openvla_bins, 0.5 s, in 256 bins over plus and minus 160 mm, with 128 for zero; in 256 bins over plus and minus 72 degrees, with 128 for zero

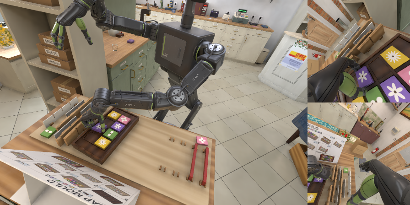R -309 -230 582, -10 76 64, -74 37 -56, 96, tips 15 -12 123, 21 106 124, 4 106 125, -13 107 122, -28 104 102. L -277 124 722, 4 86 51, 89 20 -41, 51, tips 15 -12 124, 23 -78 125, 7 -78 125, -10 -42 56, -22 -42 51. Base. Camera 647, 10 -76 -64

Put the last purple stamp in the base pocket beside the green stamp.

128 128 128 128 128 128 255 128 128 128 128 128 128 128 128 128 128 128 128 128 128 128 128 129 129 132 129 126 143 128 140 129 129 121 129 128 121 129 128 128 128 128 128 128 128 128 128
